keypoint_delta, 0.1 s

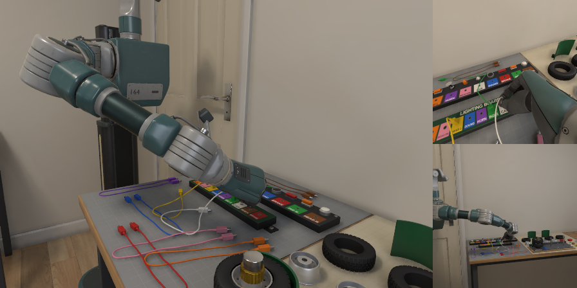R 68 240 587, 2 71 70, 100 -1 -1, 0, tips 17 40 125, 16 53 126, 6 43 67, -10 40 59, -21 40 54. Base. Camera 293, 1 21 98, 100 -3 0

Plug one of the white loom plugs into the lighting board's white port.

R498510501498501499498501499t499512496i502489496m500501497r499501498l500501497 B500500500
